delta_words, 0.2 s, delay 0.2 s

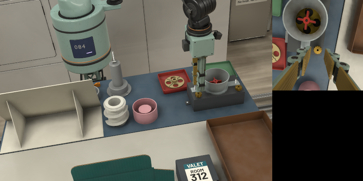R 160 898 1129, 0 100 1, 13 1 -99, 38. Camera 1037, -6 63 78, 99 10 0

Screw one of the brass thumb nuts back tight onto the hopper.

R down 40 tipaway 0
